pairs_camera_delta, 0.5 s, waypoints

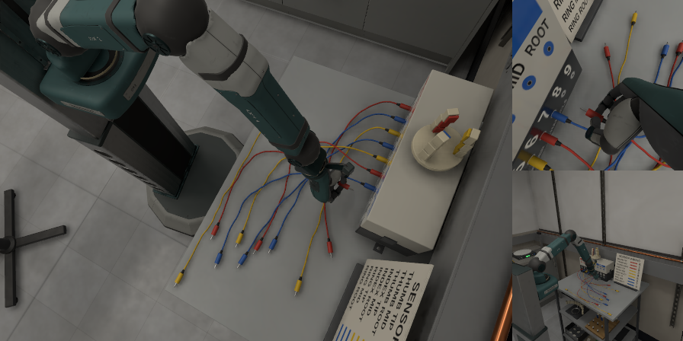R 226 33 895, 74 -12 66, -28 84 46, 0, tips 19 36 105, 18 57 107, 6 45 63. Base. Camera 945, -13 -31 -94

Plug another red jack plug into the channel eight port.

position x=+27 y=+32 z=+12 rotation rx=+1.1 ry=+1.0 rz=+2.6 thumb thumb_x=+2 thumb_y=+17 thumb_z=-9 index index_x=+3 index_y=-16 index_z=-10 middle middle_x=+0 middle_y=+0 middle_z=+0 | base forward=+0 left=+0 turn_left=+0.0
